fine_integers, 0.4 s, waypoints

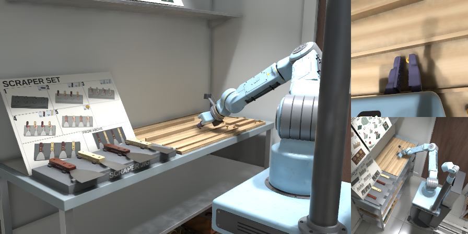R 623 -348 28, 79 1 -62, 0 -100 -1, 13. Base. Camera -248 843 363, 64 -74 -20, -76 -65 0
62255,-34800,2793,-28134,50,-13690,1256,0,0,0

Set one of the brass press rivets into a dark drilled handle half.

62229,-34720,2537,-28137,48,-13691,0,1,0,0
